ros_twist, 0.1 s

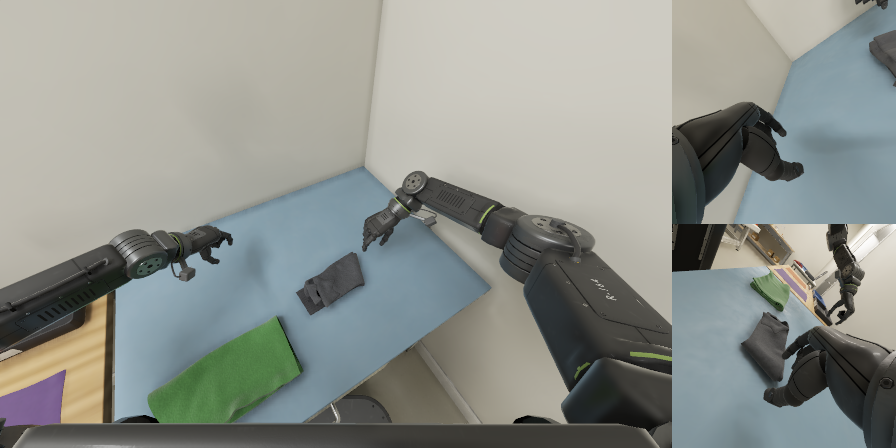R 523 -107 266, -8 15 -98, -46 87 17, 31, tips 13 9 104, 13 70 105, 6 37 63, -8 34 55, -18 33 50. L 477 296 306, 15 -7 -99, -89 42 -17, 28, tips 13 -12 105, 13 -67 105, 5 -36 63, -8 -34 56, -18 -33 50. Base. Head 0 50. Camera 131 1 834, 64 0 -77, 0 -100 0

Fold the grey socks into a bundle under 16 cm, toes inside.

right_twist: {linear: {x: -0.068, y: 0.102, z: -0.080}, angular: {x: 0.00, y: 0.00, z: 0.00}}
right_gripper: {position: 0.031}
right_thumb: {thumb_x: 0.000, thumb_y: 0.000, thumb_z: 0.000}
right_index: {index_x: 0.000, index_y: 0.000, index_z: 0.000}
right_middle: {middle_x: 0.000, middle_y: 0.000, middle_z: 0.000}
right_ring: {ring_x: 0.000, ring_y: 0.000, ring_z: 0.000}
right_little: {little_x: 0.000, little_y: 0.000, little_z: 0.000}
left_twist: {linear: {x: 0.000, y: 0.000, z: 0.000}, angular: {x: 0.00, y: 0.00, z: 0.00}}
left_gripper: {position: 0.028}
left_thumb: {thumb_x: 0.000, thumb_y: 0.000, thumb_z: 0.000}
left_index: {index_x: 0.000, index_y: 0.000, index_z: 0.000}
left_middle: {middle_x: 0.000, middle_y: 0.000, middle_z: 0.000}
left_ring: {ring_x: 0.000, ring_y: 0.000, ring_z: 0.000}
left_little: {little_x: 0.000, little_y: 0.000, little_z: 0.000}
cmd_vel: {linear: {x: 0.000, y: 0.000}, angular: {z: 0.00}}
head: {pan: 0.00, tilt: 0.00}
